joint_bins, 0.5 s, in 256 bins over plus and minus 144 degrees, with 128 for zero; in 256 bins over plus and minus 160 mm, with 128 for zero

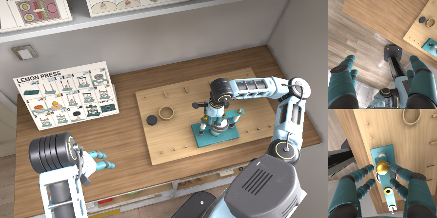R joints 81 72 -67 130 -83 103 -80, 362 -251 1091, 0 0 -100, 75 -66 0, 34, tips 18 -26 131, 19 25 131, -19 25 131, -19 -25 131. L joints 160 36 -129 74 -42 115 -60, 412 261 1386, 0 0 -100, 0 -100 0, 112, tips 19 66 131, 19 -66 131, -19 -66 131, -19 66 131. Torso joints 757. Base. Camera 173 210 2047, 33 -32 -89, -69 -72 0

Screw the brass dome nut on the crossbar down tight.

127 125 128 124 126 128 78 47 128 135 128 128 123 128 128 123 128 128 132 128 128 128 128 129 128 128 128 255 128 128 128 128 128 128 128 128 128 128 128 128 130 128 128 128
